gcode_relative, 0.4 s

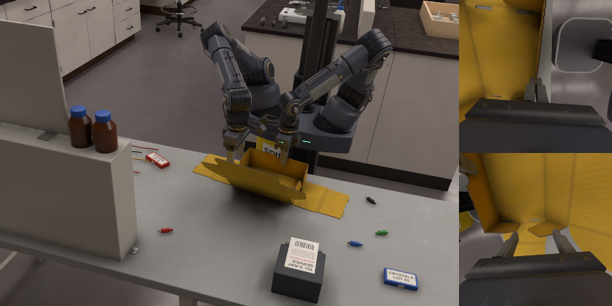R 543 -116 97, -7 0 -100, 100 -6 -7, 73. L 431 25 60, 0 0 -100, -100 6 0, 3. Base. Camera 1730 268 893, -80 -28 -53, -36 93 5

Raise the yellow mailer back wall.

T1 G91 G1 X-32.0 Y2.8 Z-10.5 A-0.3 B-4.6 C0.0 S65.5
T2 G91 G1 X-0.4 Y0.0 Z0.2 A0.0 B0.0 C0.0 S0.5
